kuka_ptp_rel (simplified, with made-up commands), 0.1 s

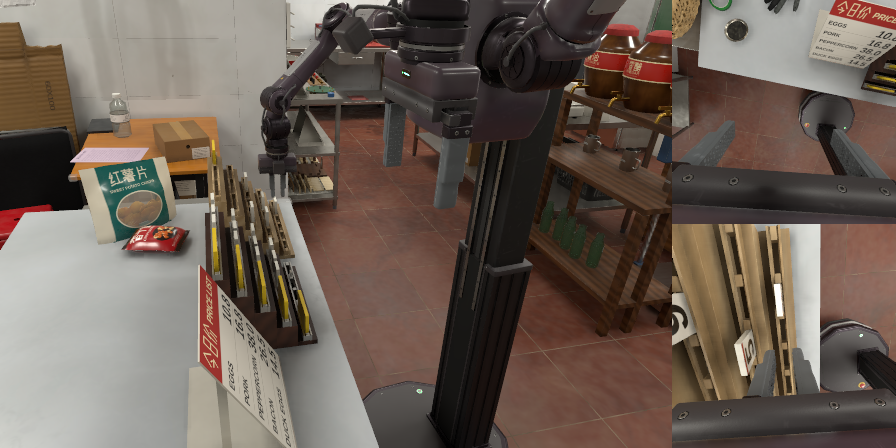R joints 78 81 -122 92 -46 -3 16, 337 -489 119, 0 1 -100, -99 11 0, 19. L joints -3 138 0 101 -74 46 109, 405 452 547, 0 0 -100, 0 -100 0, 110. Torso joints 937. Base. Camera 664 895 743, -31 -83 -46, -94 34 3

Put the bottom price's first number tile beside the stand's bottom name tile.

R: PTP_REL {A1 -1.02, A2 -0.32, A3 -0.12, A4 -3.00, A5 1.11, A6 1.97, A7 -1.77}
